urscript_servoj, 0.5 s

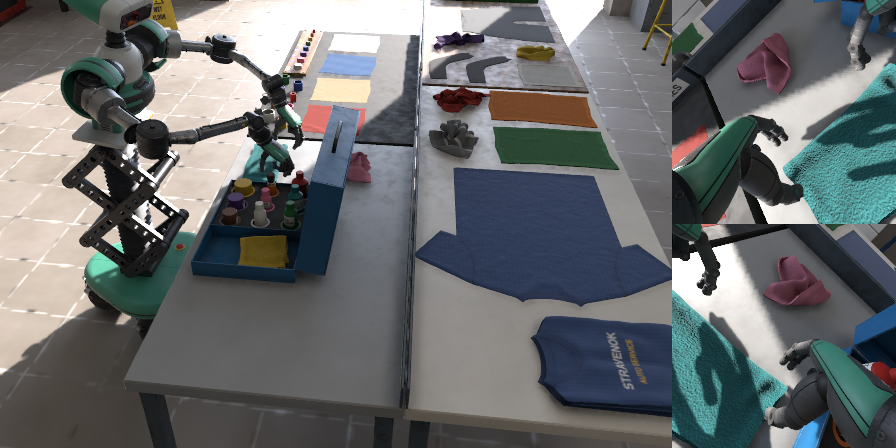R joints 79 32 -79 78 66 -65 35, 599 -97 844, -25 5 -97, 94 23 -23, 65, tips 15 7 124, 24 87 125, 7 87 125, -10 40 66, -22 39 60. L joints 82 37 -84 82 68 -63 41, 591 117 844, -25 -6 -97, -96 17 24, 66, tips 15 -6 124, 24 -87 125, 6 -87 126, -10 -40 66, -21 -39 60. Torso joints 237. Base. Camera 1128 -1975 2002, -13 80 -58, 99 16 0
servoj([1.3761, 0.5666, -1.3703, 1.3649, 1.1511, -1.1374, 0.6168]) # right
rq_move(83) # right
set_thumb([0.015, 0.007, 0.124]) # right
set_index([0.024, 0.087, 0.125]) # right
set_middle([0.007, 0.087, 0.125]) # right
set_ring([-0.010, 0.040, 0.066]) # right
set_little([-0.022, 0.039, 0.060]) # right
servoj([1.4365, 0.6407, -1.4713, 1.4335, 1.1818, -1.1029, 0.7150]) # left
rq_move(80) # left
set_thumb([0.015, -0.006, 0.124]) # left
set_index([0.024, -0.087, 0.125]) # left
set_middle([0.006, -0.087, 0.126]) # left
set_ring([-0.010, -0.040, 0.066]) # left
set_little([-0.021, -0.039, 0.060]) # left
set_torso([0.237])
set_base([0.000, 0.000, 0.0000])

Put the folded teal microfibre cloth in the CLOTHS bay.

servoj([1.3991, 0.6271, -1.3387, 1.4910, 1.1767, -1.1601, 0.5408]) # right
set_index([0.023, 0.087, 0.125]) # right
set_little([-0.021, 0.039, 0.059]) # right
servoj([1.4680, 0.6621, -1.4299, 1.4699, 1.2334, -1.1208, 0.5935]) # left
set_index([0.023, -0.087, 0.125]) # left
set_middle([0.007, -0.088, 0.125]) # left
